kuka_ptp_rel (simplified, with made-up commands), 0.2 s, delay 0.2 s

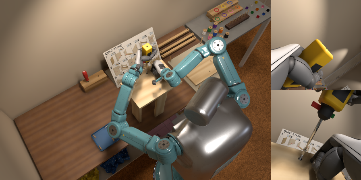R joints 127 12 -105 115 -120 92 -49, 492 -12 1187, 42 11 -90, 85 -40 34, 0, tips 21 44 81, 17 51 125, 6 43 75. L joints 70 24 -34 107 73 -46 93, 496 -23 1367, -18 -98 5, -98 18 2, 0, tips 18 -38 119, 21 -51 121, 4 -44 119. Torso joints 346. Base. Camera -158 535 2397, 43 -28 -86, -57 -82 -2

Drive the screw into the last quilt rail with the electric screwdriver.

L: PTP_REL {A1 0.02, A2 0.00, A3 -0.02, A4 -0.05, A5 0.03, A6 0.02, A7 -0.03}
L: SET_thumb({thumb_x -1.0, thumb_y 0.0, thumb_z -1.0})
L: SET_middle({middle_x 1.0, middle_y 2.4, middle_z -1.0})
